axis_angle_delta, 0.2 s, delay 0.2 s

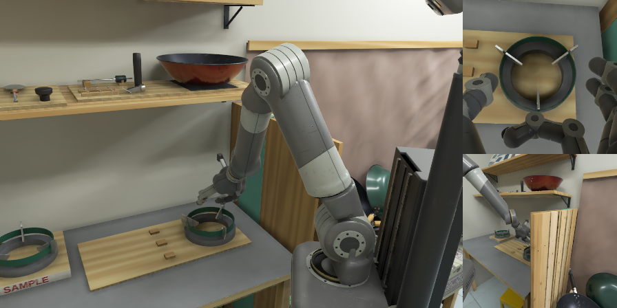R 430 -403 188, 39 -52 -76, -79 -61 2, 120, tips 0 -68 176, 30 71 178, 0 75 179, -30 -25 119. Base. Camera 216 776 809, 14 -93 -35, -99 -16 4

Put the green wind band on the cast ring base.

done
